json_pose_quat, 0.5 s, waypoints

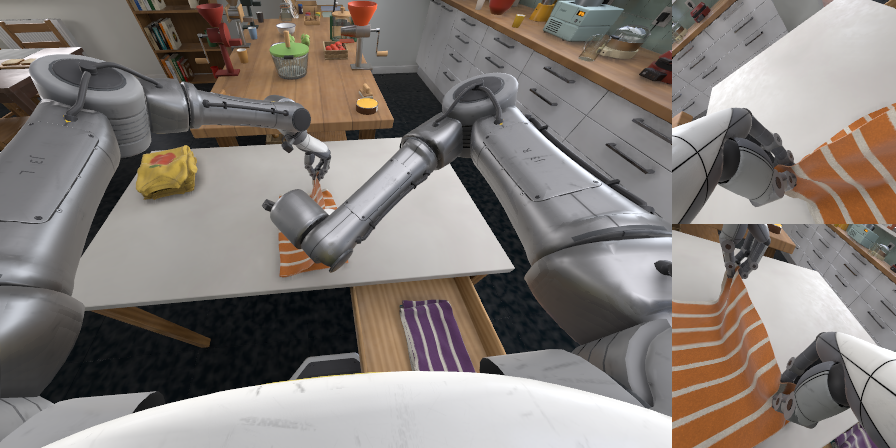R 456 0 900, -1 14 -99, 71 -69 -11, 0, tips 19 50 132, 25 60 136, 6 57 135, -11 53 132. L 718 11 899, -1 15 -99, -20 97 15, 0, tips 18 -48 133, 26 -58 135, 6 -56 135, -11 -52 132. Base. Camera 131 -6 1407, 60 -5 -80, -9 -100 0
{"right": {"position": [0.456, 0.000, 0.900], "rotation": [0.069, -0.920, -0.385, -0.024], "gripper": 0.000, "thumb": [0.019, 0.050, 0.132], "index": [0.025, 0.060, 0.136], "middle": [0.006, 0.057, 0.135], "ring": [-0.011, 0.053, 0.132]}, "left": {"position": [0.718, 0.011, 0.899], "rotation": [0.001, -0.102, 0.992, 0.077], "gripper": 0.000, "thumb": [0.018, -0.048, 0.133], "index": [0.026, -0.058, 0.135], "middle": [0.006, -0.056, 0.135], "ring": [-0.011, -0.052, 0.132]}, "base": [0.000, 0.000, 0.000]}

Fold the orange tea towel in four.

{"right": {"position": [0.457, -0.025, 0.860], "rotation": [0.091, -0.939, -0.332, -0.025], "thumb": [0.019, 0.065, 0.124], "index": [0.022, 0.046, 0.130], "middle": [0.006, 0.051, 0.132]}, "left": {"position": [0.720, -0.015, 0.860], "rotation": [0.003, -0.077, 0.992, 0.097], "thumb": [0.019, -0.064, 0.124], "index": [0.023, -0.047, 0.130], "middle": [0.006, -0.051, 0.132]}}
